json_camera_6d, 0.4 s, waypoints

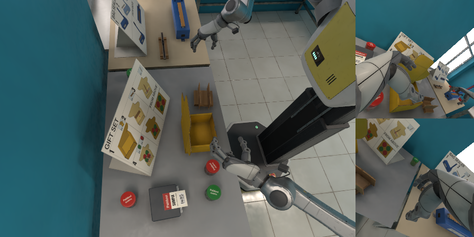R 135 -363 1065, -5 46 89, -99 7 -9, 82, tips 11 3 134, 26 100 135, 6 102 135, -11 44 71. L 183 80 744, -13 -74 66, 99 -8 10, 82, tips 11 -3 134, 26 -100 135, 6 -102 135, -11 -44 72. Base. Camera 1734, 5 -46 -89
{"right": {"position": [0.135, -0.363, 1.065], "rotation": [0.103, 0.884, -0.456, -0.993, 0.068, -0.093], "gripper": 0.082, "thumb": [0.011, 0.003, 0.134], "index": [0.026, 0.100, 0.135], "middle": [0.006, 0.102, 0.135], "ring": [-0.011, 0.044, 0.071]}, "left": {"position": [0.183, 0.080, 0.744], "rotation": [0.018, -0.668, -0.744, 0.992, -0.081, 0.097], "gripper": 0.082, "thumb": [0.011, -0.003, 0.134], "index": [0.026, -0.100, 0.135], "middle": [0.006, -0.102, 0.135], "ring": [-0.011, -0.044, 0.072]}, "base": [0.000, 0.000, 0.000]}

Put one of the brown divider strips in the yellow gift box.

{"right": {"position": [0.127, -0.259, 1.050], "rotation": [0.071, 0.890, -0.450, -0.994, 0.026, -0.105], "gripper": 0.051, "thumb": [0.014, 0.019, 0.134], "index": [0.026, 0.084, 0.135], "middle": [0.006, 0.084, 0.135], "ring": [-0.011, 0.044, 0.072]}, "left": {"position": [0.178, 0.080, 0.751], "rotation": [0.017, -0.671, -0.741, 0.992, -0.084, 0.098], "gripper": 0.050, "thumb": [0.014, -0.019, 0.134], "index": [0.026, -0.083, 0.135], "middle": [0.006, -0.084, 0.135], "ring": [-0.011, -0.044, 0.072]}, "base": [0.000, 0.000, 0.000]}
